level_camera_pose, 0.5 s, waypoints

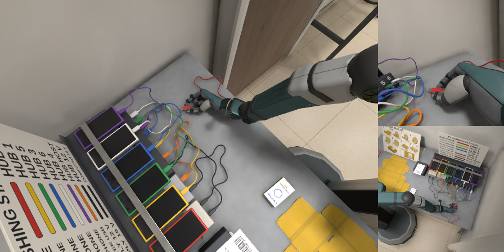R -38 710 308, -86 46 -24, -27 0 96, 3, tips 18 34 124, 17 59 124, 7 45 64. Base. Camera 719, -5 95 31, 100 5 0
R490678327414546476473500596003t500500500i500500500m500500500 B500500500

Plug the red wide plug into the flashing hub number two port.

R491676327415547477473500596000t498517494i502487495
